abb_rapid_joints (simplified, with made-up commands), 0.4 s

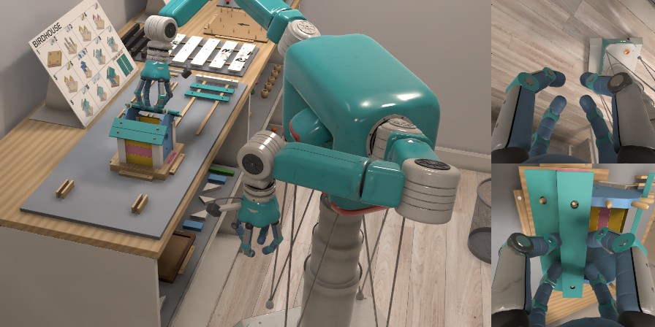R joints 106 90 -108 114 115 -50 20, 455 -324 160, 22 34 -91, 94 17 29, 35, tips 0 -24 123, 26 0 123, 0 25 123, -25 0 123. L joints 105 91 -91 118 -70 86 0, 388 359 216, 0 0 -100, 70 -72 0, 26, tips 0 19 123, 20 0 123, 0 -20 123, -20 0 124. Torso joints 391. Base. Camera 743 1270 1083, -28 -78 -57, -95 31 4
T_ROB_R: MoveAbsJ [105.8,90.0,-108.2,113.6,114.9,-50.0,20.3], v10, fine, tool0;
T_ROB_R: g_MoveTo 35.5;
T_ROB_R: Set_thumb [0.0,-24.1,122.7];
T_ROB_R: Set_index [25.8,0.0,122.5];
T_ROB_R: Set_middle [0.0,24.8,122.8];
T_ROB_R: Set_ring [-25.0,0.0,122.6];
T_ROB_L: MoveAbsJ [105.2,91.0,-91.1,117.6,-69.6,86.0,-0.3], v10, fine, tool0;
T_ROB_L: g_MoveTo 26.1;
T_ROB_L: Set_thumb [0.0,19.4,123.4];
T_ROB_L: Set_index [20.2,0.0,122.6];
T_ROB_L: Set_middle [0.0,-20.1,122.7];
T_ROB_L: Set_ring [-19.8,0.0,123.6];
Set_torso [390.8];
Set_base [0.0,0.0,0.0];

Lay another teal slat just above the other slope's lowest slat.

T_ROB_R: g_MoveTo 41.5;
T_ROB_R: Set_thumb [0.0,-27.7,122.9];
T_ROB_R: Set_index [29.9,0.0,122.5];
T_ROB_R: Set_middle [0.0,28.5,122.9];
T_ROB_R: Set_ring [-29.0,0.0,122.5];
T_ROB_L: g_MoveTo 26.2;
T_ROB_L: Set_index [20.3,0.0,122.6];
T_ROB_L: Set_middle [0.0,-21.0,123.2];
T_ROB_L: Set_ring [-20.2,0.0,123.4];
